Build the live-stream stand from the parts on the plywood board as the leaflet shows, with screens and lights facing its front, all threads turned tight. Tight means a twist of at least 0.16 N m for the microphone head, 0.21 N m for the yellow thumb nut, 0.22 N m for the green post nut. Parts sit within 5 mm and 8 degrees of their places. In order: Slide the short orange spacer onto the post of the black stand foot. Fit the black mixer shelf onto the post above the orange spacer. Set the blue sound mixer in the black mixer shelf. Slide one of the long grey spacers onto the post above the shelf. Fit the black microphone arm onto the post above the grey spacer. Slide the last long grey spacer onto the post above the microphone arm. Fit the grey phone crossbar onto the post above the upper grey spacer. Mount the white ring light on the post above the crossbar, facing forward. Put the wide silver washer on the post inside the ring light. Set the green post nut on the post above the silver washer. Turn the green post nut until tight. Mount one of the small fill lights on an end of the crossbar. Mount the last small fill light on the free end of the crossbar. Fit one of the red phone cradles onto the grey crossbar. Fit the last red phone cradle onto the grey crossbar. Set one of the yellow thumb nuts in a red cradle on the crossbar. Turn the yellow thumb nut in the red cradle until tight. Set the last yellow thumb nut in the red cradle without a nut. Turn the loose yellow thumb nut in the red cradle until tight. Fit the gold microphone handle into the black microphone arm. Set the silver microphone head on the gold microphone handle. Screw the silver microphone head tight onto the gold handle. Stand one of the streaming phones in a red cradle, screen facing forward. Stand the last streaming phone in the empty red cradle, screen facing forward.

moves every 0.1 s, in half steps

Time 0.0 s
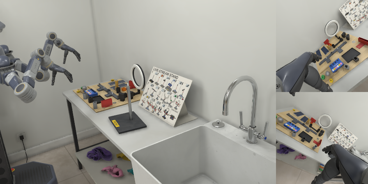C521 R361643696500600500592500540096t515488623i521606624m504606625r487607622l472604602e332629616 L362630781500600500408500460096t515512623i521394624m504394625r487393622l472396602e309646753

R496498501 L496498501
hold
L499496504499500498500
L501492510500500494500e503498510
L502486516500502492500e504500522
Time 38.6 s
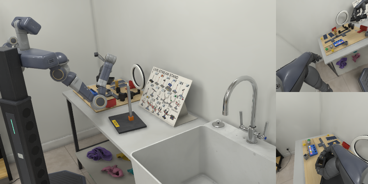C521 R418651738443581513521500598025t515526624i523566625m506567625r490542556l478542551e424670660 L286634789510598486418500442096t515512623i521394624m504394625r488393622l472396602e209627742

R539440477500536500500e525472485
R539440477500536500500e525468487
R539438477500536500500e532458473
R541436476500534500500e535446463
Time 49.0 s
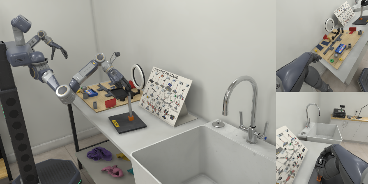C521 R471647658551585517535499406025t515526624i523566625m506566625r490543556l478542551e382642632 L323634834501598483400500491096t515512623i521394624m504394625r487393622l472396602e232627832

R498548499e485526500
R498562499e482536503
R498574499e478540504
R498584499e472544506
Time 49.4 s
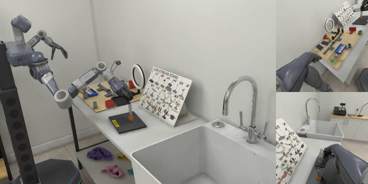C521 R471662658550585517535499406025t515526624i523566625m506566625r490543556l478542551e377650632 L323634834501598483400500491096t515512623i521394624m504394625r487393622l472396602e232627832

R498590499e472546510
R499592498e472544512
R498588499e474540511
R498570499e480530510
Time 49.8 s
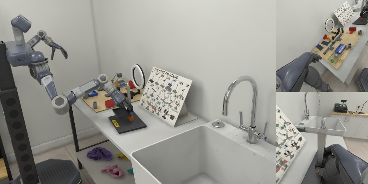C521 R471682658550585517535499406025t515526624i523566625m506566625r490543556l478542551e371659635 L323634834501598483400500491096t515512623i521394624m504394625r487393622l472396602e232627832

R498550499e488520508
R498530499
R498516499
R498508499
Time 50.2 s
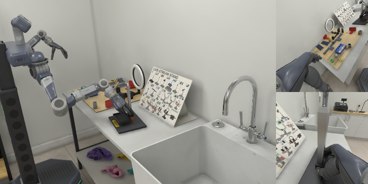C521 R471689658551584517535499406025t515526624i523566625m506566625r490543556l478542551e369663636 L323634834501598483400500491096t515512623i521394624m504394625r487393622l472396602e232627832

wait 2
Rt501511498i499495499m500494498
Rt500504499i500498499m500498499
Rt500499500i500501500m500501500
Rt500498500i500502500m500502500
Rt500497500i500503500m500503500
Rt500496500i500504500m500504500
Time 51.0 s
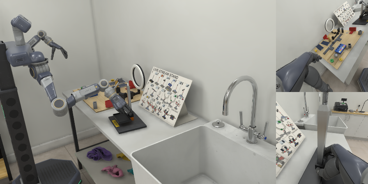C521 R471689657550585517534499406030t515523624i523568625m506568625r490543556l478542551e369663636 L323634834501598483400500491096t515512623i521394624m504394625r488393622l472396602e232627832

Rt500496500i500505500m500506500r500499502l500499504
Rr500498506l500499503
Rt500499500r500499504l501498506
Ri501501500l500500503
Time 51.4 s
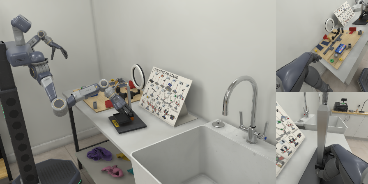C521 R471689657550585517534499406039t515520624i523573625m506574625r490541561l478540554e369663636 L323634834501598483400500491096t515512623i521394624m504394625r487393622l472396602e232627832

R498496499r500498503l500500503
R493490498r500498504l500500502
R488482495
R484474494
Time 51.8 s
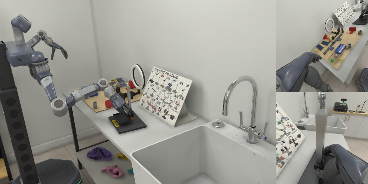C521 R470687657550585517535499406039t515520624i524573625m506574625r490539564l478540558e368663635 L323634834501598483400500491096t515512623i521394624m504394625r488393622l472396602e232627832

R481470493r500501501l501500501
R477464492r500501501
R475460492r500501501e494488485
R479466493l500499501e496486485
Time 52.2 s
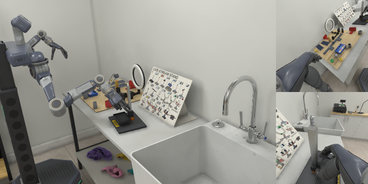C521 R465679656551584517534499406039t515520624i524573625m506574625r490540565l479540559e366662633 L323634834501598483400500491096t515512623i521394624m504394625r487393622l472396602e232627832

R484476494
R491486496
hold
hold
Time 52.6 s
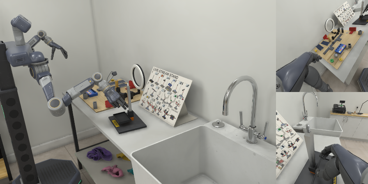C521 R463676655550585517534499406039t515520624i524573625m506574625r490540566l478539560e366660632 L323634834501598483400500491096t515512623i521394624m504394625r487393622l472396602e232627832

hold
hold
R491500513500498500500t500496500i500505500m500504500
R481500530501494502500t500487500i500513500m500513500
R470500550499488504500t500479500i500521500m500520500
